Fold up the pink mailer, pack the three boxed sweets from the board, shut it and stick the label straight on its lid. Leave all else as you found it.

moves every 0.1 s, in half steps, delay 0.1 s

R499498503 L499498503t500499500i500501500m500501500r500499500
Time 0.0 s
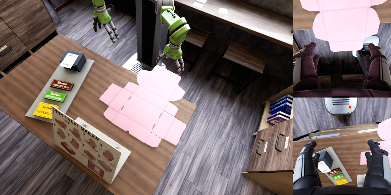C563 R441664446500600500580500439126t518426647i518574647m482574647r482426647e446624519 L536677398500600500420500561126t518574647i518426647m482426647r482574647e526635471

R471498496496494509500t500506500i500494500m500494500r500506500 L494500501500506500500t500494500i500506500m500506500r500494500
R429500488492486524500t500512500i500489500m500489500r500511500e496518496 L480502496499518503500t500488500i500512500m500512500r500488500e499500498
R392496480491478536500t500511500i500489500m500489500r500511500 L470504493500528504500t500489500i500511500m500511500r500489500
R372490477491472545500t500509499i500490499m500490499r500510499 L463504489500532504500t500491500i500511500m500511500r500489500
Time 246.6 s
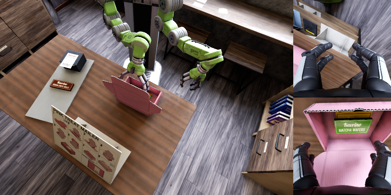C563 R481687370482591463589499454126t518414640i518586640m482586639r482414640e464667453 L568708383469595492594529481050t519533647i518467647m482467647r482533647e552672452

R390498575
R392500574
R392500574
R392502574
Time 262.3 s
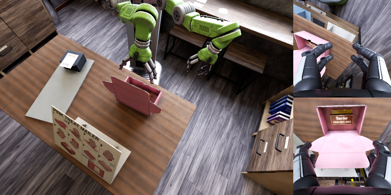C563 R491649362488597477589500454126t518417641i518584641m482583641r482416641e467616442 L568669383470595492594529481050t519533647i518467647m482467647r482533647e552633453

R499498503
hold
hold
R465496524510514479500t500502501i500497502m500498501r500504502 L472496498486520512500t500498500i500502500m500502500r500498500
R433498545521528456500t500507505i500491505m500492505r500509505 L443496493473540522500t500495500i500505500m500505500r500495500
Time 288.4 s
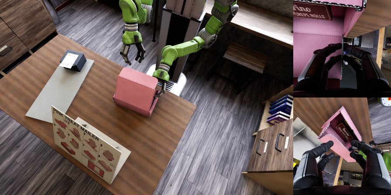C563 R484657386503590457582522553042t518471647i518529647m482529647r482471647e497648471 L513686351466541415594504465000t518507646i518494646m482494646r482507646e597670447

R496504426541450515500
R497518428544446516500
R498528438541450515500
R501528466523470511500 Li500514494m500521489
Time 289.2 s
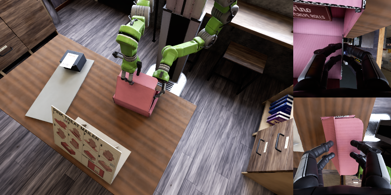C563 R483664367500600501542500591042t518471647i518529647m482529647r482471647e494629438 L512686351466541415593504465000t518507646i518494646m482494646r482507646e597670447

hold
hold
L503502501498506496500t500489495i500513494m500519490r500483491
Rm500499500 L506502499497512495500t500495498i500506497m500509496r500492496
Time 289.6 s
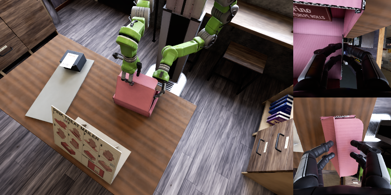C563 R483666367500600500542500591042t518471647i518529647m482530647r482471647e494631438 L513687351466541415593504465000t518507646i518494646m482494646r482507646e597670447

L504500500497510495500t500501500i500499500m500500501r500500501
L502498504499504498500m500499500r500501500
L507490523501498502500t500501500i500498500m500499500r500501500
L513480545502494504500t500501499i500498500m500498499r500502499
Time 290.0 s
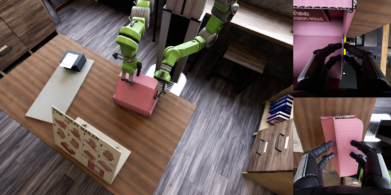C563 R483666367500600500542500591042t518471647i518529647m482529647r482471647e494631438 L513687351463541417591500459001t518510646i518492646m482492647r482509647e598669449

L518470558503492505500t500503499i500496500m500497499r500503499
Rm500499500 L522470554505490506500m500495499
L537478524519484511500t500507500i500492500m500489500r500508500
L549486491537478515500t500513501i500487501m500483500r500513501
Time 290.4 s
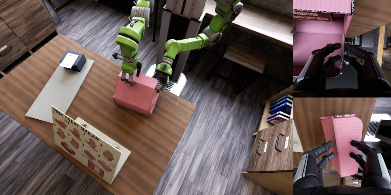C563 R483666367500600500542500591042t518471647i518529647m482528646r482471647e493631438 L517682361466542416593504464008t518513646i518489646m482489646r482512646e605667451

L549490473553472521500t500516501i500483500m500477499r500516501
R499506503m500502501 L542488472564468524500t500517500i500482500m500475498r500517500
R504514509m500502501 L535488471569466526500t500517500i500481500m500472497r500518500
R509522518m500502501 L531488469571466525500t500517500i500481500m500471496r500518500
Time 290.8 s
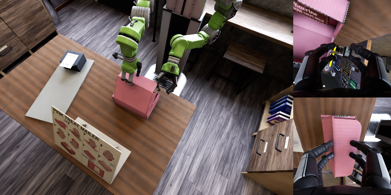C563 R483666367500600500542500591041t518471647i518528646m482528646r482469647e493631438 L527681358473564428596526487042t518531647i518472647m482467645r482528647e599665451

R509528522i500501500m500501500r500502500 L529488463571466525500t500517500i500481500m500478498r500519500
R508528521t500497500i500504500m500503500r500499500 L524488459569466526500t500517500i500481500m500490502r500518500
R507528519 L517490453569464526500t500517500i500481499m500495503r500518499
R507528514i500504500 L510494453568466524500t500518500i500482500m500493503r500518500
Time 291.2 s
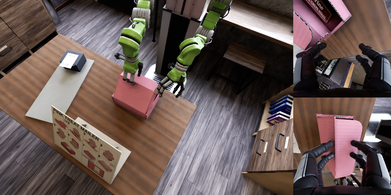C563 R485670370500600500542500591044t518470647i518530647m482530647r482469646e494635442 L533680351472587460587541527088t518553647i518449647m482438644r482551647e585658437

R506530513t500497500i500505500m500504500r500497500 L501506457568466524500t500514500i500483500m500489502r500518500
R504530512i500504500 L492520466569466526500t500508500i500489500
R502530508t500494500i500507500m500507499r500493500 L486532480569466526500t500504500
R501530506t500497500i500504500m500504499r500496500 L483538493569466526500
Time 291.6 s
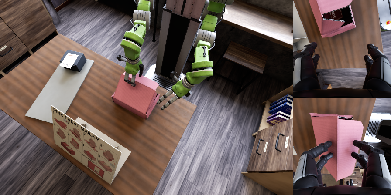C563 R486676373500600500542500591053t518466647i518536647m482534647r482466646e495640445 L533682343460592496568532566126t518572647i518427647m482426647r482573647e580646416

R501528506t500494500i500508500m500507500r500492501 L480542501566466525500
R501526506t500497500i500505500m500503500r500495500 L481540503562468525500
R502522504t500493500i500508500m500505500r500492500 L488526504539478516500
R501516502t500494500r500494500
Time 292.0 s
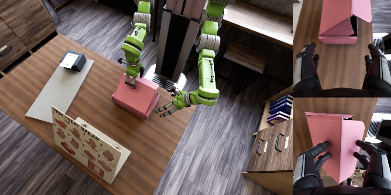C563 R486682373500600500542500591067t518460647i518543647m482541647r482458647e495644446 L529689342441577526546505589126t518574647i518426647m482426647r482574647e580641402

R499508503t500495500m500503500
Rt500497500i500499500
R499502503t500504500i500495500m500495500r500504500 L499498503500500500500
Rt500508500i500490500m500489500r500511500
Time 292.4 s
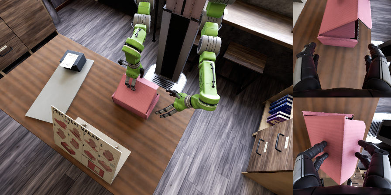C563 R486684373500600500542500591078t518454647i518548647m482544646r482452647e495646446 L528690342438573528542500591126t518574647i518426647m482426647r482574647e581641401

hold
Rt500508500i500492500r500511500
Rt500505499
Rm500495499 L497500504
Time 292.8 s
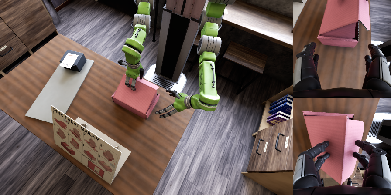C563 R486684373500600500542500591064t518461647i518540647m482537647r482457647e495646446 L528691342438573529542500591126t518574647i518426647m482426647r482574647e580641400

L497500504
Rt500501500i500499499m500498499r500505499
Rt500499500i500501500m500501500r500503499
Rt500498500i500503500m500502500r500501499
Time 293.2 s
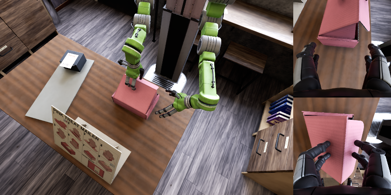C563 R486684373500600500542500591059t518463646i518539646m482535646r482459647e495646446 L528691342438573529542500591126t518574647i518426647m482426647r482574647e580641401

Rt500497500i500504500m500503500r500500501
Lt500501499i500499499m500498499r500501499
Lt500509495i500491495m500491495r500509495
Lt500518488i500481489m500481489r500519489
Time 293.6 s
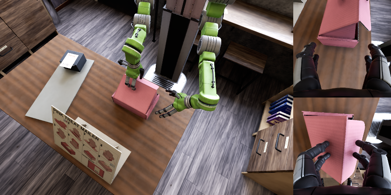C563 R486684373500600500542500591066t518460646i518542646m482538646r482458647e495646446 L528691342438573529542500591126t518575646i518425646m482425646r482575647e580641401

Rm500500501 Lt500522484i500476485m500476485r500524485
Lt500518486i500480486m500480486r500520486
Rr500500499 Lt500509491i500489491m500489491r500511491
hold
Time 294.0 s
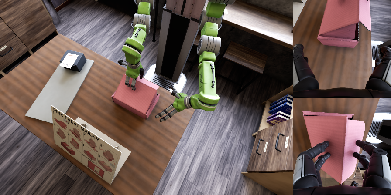C563 R486684373500600500542500591066t518460646i518542646m482538646r482458647e495646446 L528691342438573529542500591126t518600629i518400631m482400631r482600631e580641400

Lt500501499
hold
Rt500496500i500501500m500506500r500498500 L487512504500502500500
Rm500507500 L462536505500506500500
Rt500497501m500507500 L445554505500510500500
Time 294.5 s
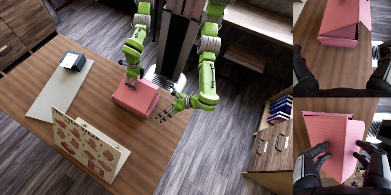C563 R486684373500600500542500591067t518460646i518542646m482538647r482458646e495646446 L528691342438573529542500591126t518601627i518399629m482398629r482602629e580641400

Rm500503500 L437558505498510501500
Rm500499500 L443552506497508499500
Ri500500501 L457544513
Ri500500501m500499500 L469536518
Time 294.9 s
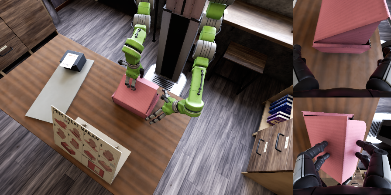C563 R486684373500600500542500591072t518456647i518544646m482545647r482456646e495646446 L515703343441573534549499587126t518601627i518399629m482398629r482602629e574645395

L472534521
L479524515
L488512508
hold
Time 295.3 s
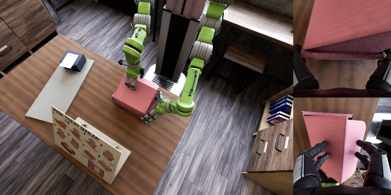C563 R486684373500600500542500591072t518456647i518544647m482544647r482456646e495646446 L509710346441573533549500587126t518601627i518399629m482398629r482602629e572648396

Ri500499500 Li500498499
Li500499500m500507504r500493504
Lm500513508r500487508
Li500502501m500513508r500487508
Lm500512508r500488508
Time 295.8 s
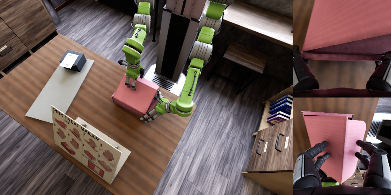C563 R486684373500600500542500591072t518456647i518544647m482544647r482456646e495646446 L509710346441573533549500587126t518602627i518396627m482405633r482595633e572648397

Lt500499501i500502502m500502501r500498501
Lt500496503i500504503m500503501r500496501
Ri500498500 Lt500494504i500506505m500504502r500494503
hold
hold
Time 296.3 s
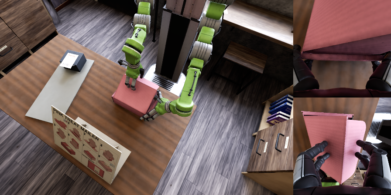C563 R486684373500600500542500591072t518456647i518544647m482544647r482456646e495646446 L509710346441574533549500587126t518599628i518399630m482416640r482588637e572648397

Lt500498502m500503501r500494503
Li500503503
Ri500498499
hold
R499498503493502504500t500505500i500500499m500495500r500505501
R501496502482504509500i500501501e509524531
R502496504473504513500t500505500i500500501m500499500r500505500
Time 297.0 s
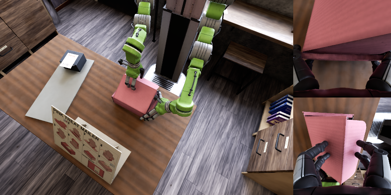C563 R486684373498600497543504590069t518459647i518544646m482543647r482459647e496646447 L509710346441574533549500587126t518599629i518398630m482417640r482588637e572648397

R504496503470504515500t500505499i500489500m500491499r500508499
R504496503470504515500
R503496501470506515500t500505499i500487499m500488499r500508499
R501496502470506515500t500498500i500499500m500501500r500496500
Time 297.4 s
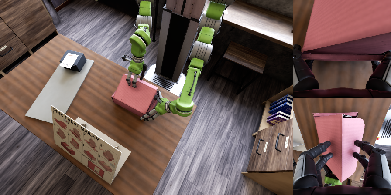C563 R487683373487596476544527586057t518464646i518538646m482536646r482467646e498655456 L509710346441574533549500587126t518599629i518399630m482416640r482587638e572648397

R501496502470504517500m500504501 Li500504503m500504502r500494503
R499502498476504514500r500494501
R496512491486502507500i500502501m500503501
R491518487 Lt500499501i500502502
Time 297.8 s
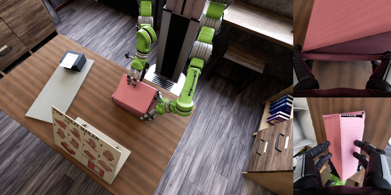C563 R486682372477589460543546577060t518462646i518538646m482539647r482462646e501662465 L509710346441574533549500587126t518598629i518399630m482416640r482587638e572648397

R490516485500500500500 Lm500506503r500493504
R491514487502500499500
R491512487502500499500i500499500m500499500 Lt499498501i500505503m500507503
R492514488505500497500i500498500m500498500 Lt499497502i500506505m500508504r500492504
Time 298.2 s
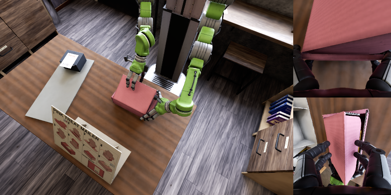C563 R485685369478589460543546578062t518462646i518540647m482540647r482462647e500663464 L509710346441574533548500588126t519599629i518398629m482416640r482587638e572648397

R494520492513500491500 Li500506505m500510505r500490505
R496518496513500491500m500497500 Lt500497502i500505504m500511505
Ri500497500
Rm500496500 Li500504503m500511505r500490505
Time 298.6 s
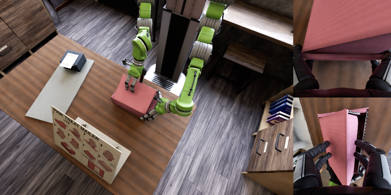C563 R484689368482593467545538581062t518462646i518540647m482540647r482462647e499661459 L509710346441574532548500588126t518597630i518401631m482417640r482586638e572648397

R501500502500500500500 Lm500511505r500489505
Ri500497500m500496500 Lm500512505
Ri500497499m500496500 Lt500499501i500503502
R500504500502500499500m500496500
R500510500505500497500 Lm500513505
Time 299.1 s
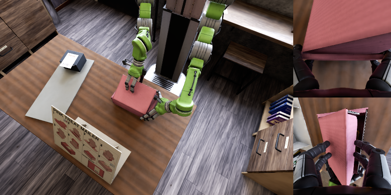C563 R484689368482593467545537581060t518462646i518538646m482539647r482462647e499661459 L509710346441574532548500588126t519597630i518401631m482417640r482586639e572648397

R501514502505500497500m500496500 Lt499499501i500502502
R501520506i500498500
R505524511498500501500
R508526516495500503500r500501500
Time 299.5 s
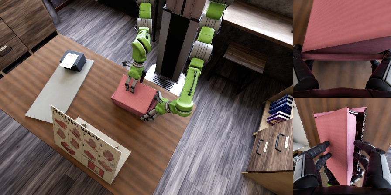C563 R484691368483594470546535582060t518461646i518537646m482538647r482461647e499661459 L509710346441574532548500588126t518597630i518400630m482417640r482586639e572648397

R508522516i500498501
R504514509498500501500t500504500i500496500m500495499r500506499
Rt500509500i500491499m500491499r500512499
hold
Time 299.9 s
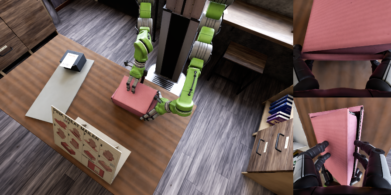C563 R485694370481592466545539581062t518459646i518537647m482538647r482459647e500664463 L509710346441574532548500588126t518597629i518400630m482417640r482586639e572648397

Rt500508499 Lm500512505
Ri500495499
hold
Rm500495499
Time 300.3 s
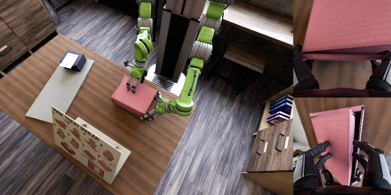C563 R485694370481592466545539580057t518462646i518534646m482535647r482461647e500664463 L509710346441574533548500588126t518598629i518400631m482417640r482586638e572648397

L501498502500500500500
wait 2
Lt500499501r500488505
R503502505509500496500t500504500i500497500m500497500r500507500 Li500501501m500507503r500493503
R505500511521500487500t500503500i500499500m500499500r500505500 Lt500499500i500501500m500501501r500499501
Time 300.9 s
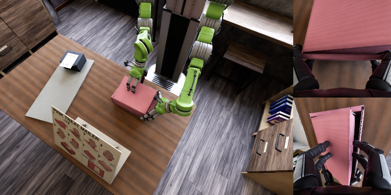C563 R485694370481592466545539580056t518462646i518534646m482535647r482461647e500664463 L509710346441574532548500588126t518598629i518401631m482417640r482586638e572648397

R506498513528500484500t500502500i500500501r500504500 Lt500501499i500499499m500499499r500501499
R507504514522500487500t500502500m500500499r500504500 L504496500t500502499m500499499r500501499
R508508516516500492500t500501500i500499500r500504500 L509494500501502502500t500503498m500498498r500502498
R507510519513500494500t500502500r500504500 L511490499m500497498r500503498
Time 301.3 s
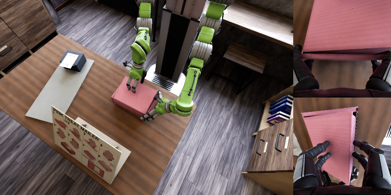C563 R487694372489597480548523585057t518462646i518535647m482535647r482460647e499659458 L509710346441574533548500588126t518599628i518400630m482416639r482588637e572648397

R508512516511500495500i500501499m500501500 L508490498m500495498r500504498
R508520516509500496500 L504492500m500493497r500506497
R508522516i500502500 Li500499500m500487493r500511494
R505516515505500497500t500499500i500503500m500502500r500503499 Li500499499m500488493r500509494
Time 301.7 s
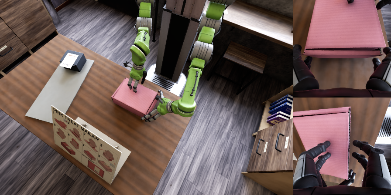C563 R488697375492599486548516586056t518463647i518535646m482536646r482459647e498658457 L511709345441573533549500587126t518600627i518399630m482410636r482592635e573647396

R504508512 Li500499499r500506496
R504504507r500503500 Lm500496497
hold
Rr500505500
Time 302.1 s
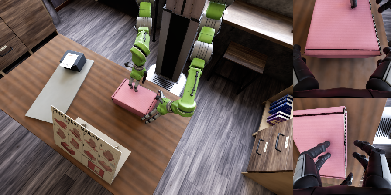C563 R489699377493599488549514586059t518462646i518538646m482537646r482459646e499659458 L511709345441573533549500587126t518600627i518398629m482398629r482602629e572647396

Rr500506500
R501498502500500500500
Rr500506500
Rr500505500
hold
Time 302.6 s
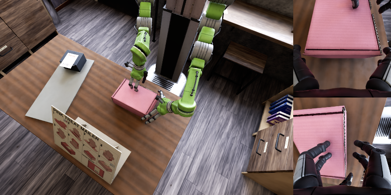C563 R490699377493599488549514586059t518462646i518538646m482537646r482462646e499659459 L511709345441573533549500587126t518600627i518398629m482398629r482602629e572647396

hold
R499502503
R497504504502498499500r500501500
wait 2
Rr500500501
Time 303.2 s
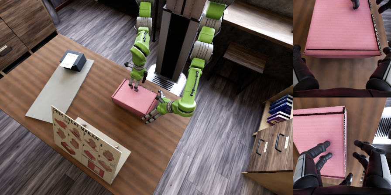C563 R489699377494599489548513587059t518462646i518538646m482537646r482464646e499659458 L511709345441573533549500587126t518600627i518398629m482398629r482602629e572647396

hold
R498494505t500503500i500497500m500498500r500503500 Lt500497503i500503502m500503502r500497502
R496454504t500508500i500492500m500492500r500508500 Lt500494505i500506504m500506504r500494504
R487414504500502500500t500502500i500499500m500499500r500502499 Lm500505503r500495503
R454416512497506504500t500510498i500485498m500485498r500515497 Lt500497503i500504503m500505503r500495503
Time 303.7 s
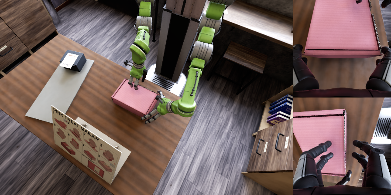C563 R489693378494599489548513587050t518467647i518534646m482533646r482468647e498657458 L511709345441573533549500587126t518596631i518402632m482402632r482598632e572647396

R420444520496512511500t500502500i500498500m500499500r500502500 L503494501t500498502i500504503
R399474526494526523500t500504501i500496501m500496501r500503501 L517478494t500492505i500512507m500510507r500490507
R393494527488540535500t500505499i500492499m500493499r500507499 L532458484t500498501i500500499m500501501r500499501
R393504527485546541500t500518494i500473491m500473491r500526491 L540448478t500502499i500497498m500499499r500501499
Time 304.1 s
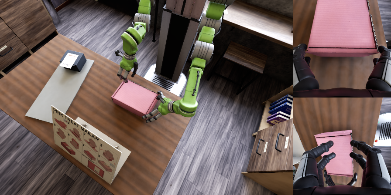C563 R472683381481597486557522579040t518472647i518528646m482528646r482473646e496653458 L513706344441573533549500587126t518590635i518411637m482409636r482591636e573646396

R394504524484548544500t500501500i500499500m500499500r500501500 L543444478502498499500t500500501i500504503m500507504r500494504
R394504524485548546500i500508503m500508503r500491503 L538440481502488495500t500493506i500511507r500491505
R392504525485548546500 L531436487502476490500t500487509i500509506m500509506r500491506
R390506526485548546500 L522444491503462483500t500487508i500510506m500510506r500490506
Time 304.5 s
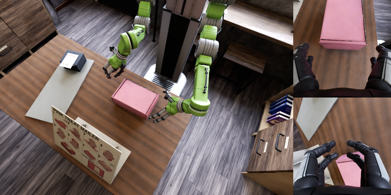C563 R448684386449585488570548553031t518476646i518522646m482523646r482478646e495661462 L521694339440574530543499590126t518587639i518415640m482415640r482586639e576641395

R390506526483550547500 L513456494504450478500t500489506i500512506m500512506r500488506
R392506525483548547500i500501500 L504464494505444475500t500491504i500512505m500512505r500488505
R391506523483548547500r500499500 L498466492505442475500t500494502i500510503m500511503r500489503
R390506522485548546500e488502486 L492468488504442476500t500495501i500510501m500511501r500490501e490502525
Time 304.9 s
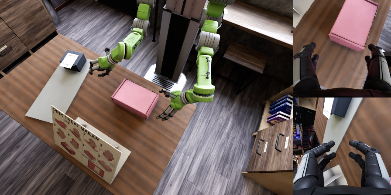C563 R425685391424565503564574522035t518474646i518526647m482526647r482475647e493664461 L524685337445583511508492599126t518573646i518428646m482428646r482573646e578638403

R390506522485548546500e487494482 L487470487504442476500t500496500i500512500m500512500r500488500e483506515
R389506520485548546500 L479474486504442476500t500494500i500511500m500511500r500488500
R396504516485544541500 L475476486505442475500t500491500i500511500m500511500r500488500
R434502511489528528500 L472480485505442475500t500490500i500512500m500511500r500488500
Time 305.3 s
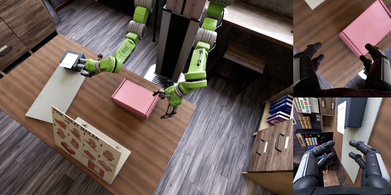C563 R401686396412541526541591494036t518474646i518526647m482526647r482474647e487663453 L521680333460591494464491593108t518566647i518442647m482442647r482558647e575638408

Re487492482 L472480485504442476500t500491500i500511500m500511500r500488500e460486482
L473480487504440476500t500492500i500511500m500511500r500488500
R504496503 L474480488503444479500t500492500i500512500m500511500r500488500
L483486493502466486500t500491500i500512500m500511500r500488500
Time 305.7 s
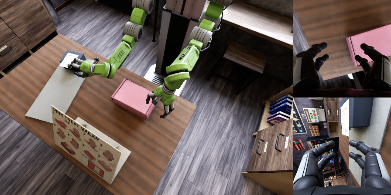C563 R396686397412534532532594488036t518474646i518526647m482526647r482474647e483661447 L516676329481597485428497570082t518553647i518455647m482456647r482543647e567633405

L495496498499486494500t500490500i500512500m500512500r500488500
Lt500490500i500512500m500512500r500488500
Lt500491500i500512500m500512500r500488500
Lt500489500i500512500m500512500r500490500
